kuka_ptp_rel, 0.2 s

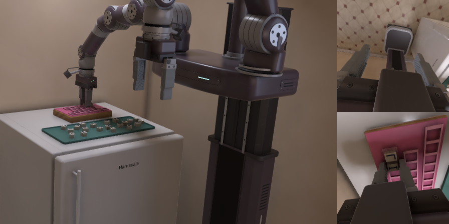R joints 91 87 4 44 0 45 85, 50 -727 48, -1 0 -100, -7 100 0, 28. L joints -9 19 5 120 0 35 9, 391 134 321, 0 0 -100, 0 -100 0, 94. Torso joints 892. Base. Camera 1075 960 554, -65 -72 -26, -76 65 8

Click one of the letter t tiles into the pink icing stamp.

R: PTP_REL {A1 0.05, A2 -2.53, A3 0.67, A4 2.10, A5 -0.02, A6 -0.19, A7 -0.03}
